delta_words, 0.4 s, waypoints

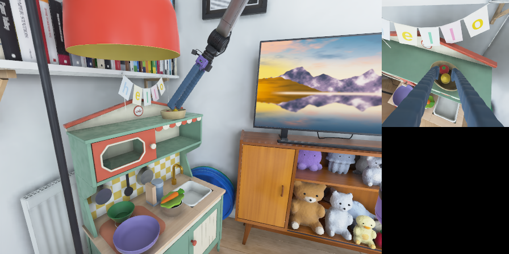R -93 123 1056, -57 80 21, 45 8 89, 47. Camera 1209, 0 24 97, 100 1 0

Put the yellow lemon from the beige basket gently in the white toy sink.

R left 2 up 1 away 4 tipnear 5 cw 6 tipleft 2 close 1
